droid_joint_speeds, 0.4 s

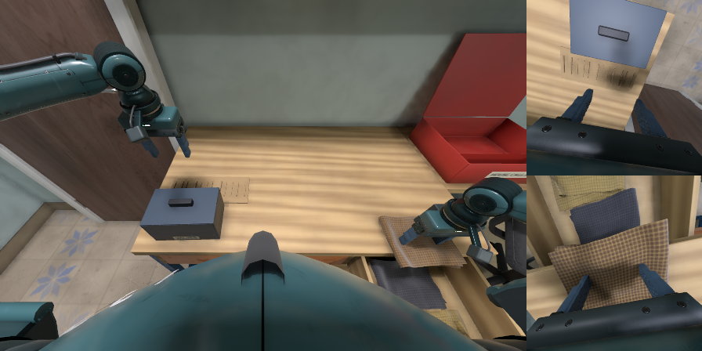R joints 42 91 -71 115 77 -63 26, 312 -434 796, 0 0 -100, -1 100 0, 85. L joints 98 53 -94 106 91 -87 53, 471 239 975, 10 0 -99, 0 100 0, 73. Torso joints 372. Base. Head 0 49. Camera 107 1 1297, 66 0 -75, 0 -100 0

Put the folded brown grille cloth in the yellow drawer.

[-0.02, 0.04, -0.01, 0.04, -0.01, 0.03, 0.01, 0.23, 0.00, 0.00, 0.00, 0.00, 0.00, 0.00, 0.00, 0.33, 0.000, 0.000, 0.000, 0.000, 0.00, 0.00]
